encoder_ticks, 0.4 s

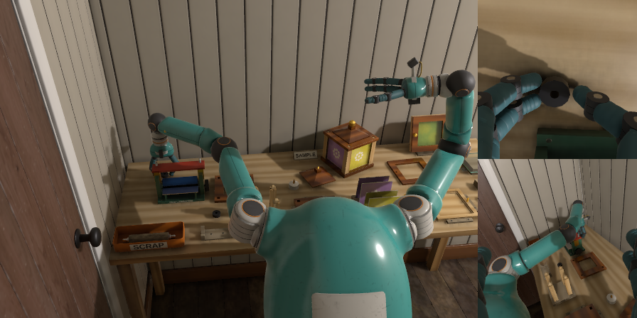R joints 118 66 12 113 118 -85 125, 311 -123 1294, 22 96 -19, 96 -25 -16, 126, tips 0 -75 146, 12 74 147, -12 74 147. L joints 125 36 103 54 -94 -93 33, 583 557 820, 0 0 -100, 8 -100 0, 30, tips 0 24 146, 12 -23 147, -12 -24 147. Torso joints 299. Base. Camera -822 247 1878, 81 1 -58, -1 -100 -3
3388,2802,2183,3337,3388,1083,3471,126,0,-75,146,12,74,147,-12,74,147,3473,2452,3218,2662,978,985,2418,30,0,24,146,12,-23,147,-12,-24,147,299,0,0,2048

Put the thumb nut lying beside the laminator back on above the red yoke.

3388,2802,2183,3337,3388,1083,3471,126,0,-75,146,12,74,147,-12,74,147,3470,2450,3219,2664,980,988,2417,7,0,15,143,12,-14,145,-12,-15,145,299,0,0,2048
